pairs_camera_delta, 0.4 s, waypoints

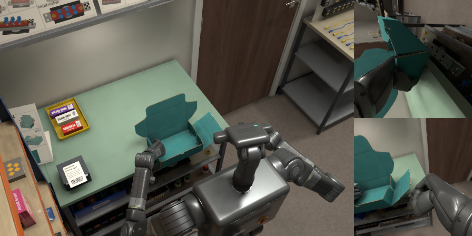R 247 85 1731, -78 40 48, -6 -81 58, 0, tips 21 44 80, 18 47 124, 6 44 75, -10 40 66, -22 39 60. L -121 159 1758, -40 -6 91, -89 27 -37, 3, tips 15 -38 124, 21 -56 125, 4 -55 124, -12 -53 120, -27 -55 109. Base. Camera 2360, 2 -62 -78

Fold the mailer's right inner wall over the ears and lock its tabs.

R: position x=+12 y=-21 z=+5 rotation rx=+3.2 ry=+1.0 rz=-18.6 thumb thumb_x=+0 thumb_y=+0 thumb_z=+0 index index_x=-1 index_y=+0 index_z=+0 middle middle_x=+0 middle_y=+0 middle_z=+0 ring ring_x=+0 ring_y=-1 ring_z=+0 little little_x=+0 little_y=+0 little_z=+0 | L: position x=+0 y=+5 z=+5 rotation rx=-0.8 ry=+0.3 rz=+0.1 grip=-3 thumb thumb_x=+4 thumb_y=-38 thumb_z=-22 index index_x=-1 index_y=+23 index_z=-11 middle middle_x=+0 middle_y=+5 middle_z=-2 ring ring_x=+1 ring_y=+5 ring_z=-2 little little_x=+0 little_y=+0 little_z=+0 | base forward=+0 left=+0 turn_left=+0.0
